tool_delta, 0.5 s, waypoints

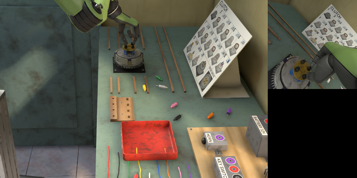R 4 691 1502, 8 99 -12, 97 -5 24, 8, tips 15 30 124, 15 63 125, 7 43 73, -10 40 66. Base. Camera 814, 2 53 85, 100 -3 0

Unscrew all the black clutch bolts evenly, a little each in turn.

R503482509512518614499t500500500i500500500m500500500r500500499
